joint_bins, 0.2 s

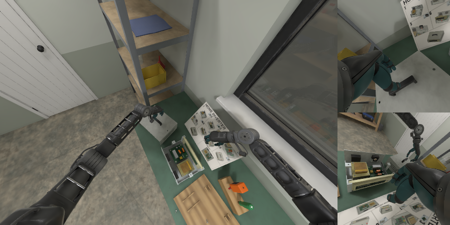R joints 33 52 -52 95 89 -60 -57, 477 -212 240, -1 0 -100, 16 99 0, 37, tips 15 21 124, 23 72 125, 6 73 125, -10 40 66. L joints 31 22 -35 68 43 -50 -15, 632 177 173, 0 1 -100, -84 54 0, 42, tips 15 -19 124, 21 -75 125, 4 -75 126, -12 -76 122. Torso joints 597. Base. Head 11 59. Camera 227 13 946, 51 10 -86, 20 -98 0

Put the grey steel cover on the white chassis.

128 128 128 128 128 128 128 97 128 128 128 128 128 128 128 128 128 128 128 128 117 132 130 135 126 134 131 111 128 128 128 128 128 128 128 128 128 128 128 128 128 128 128 128 128 128
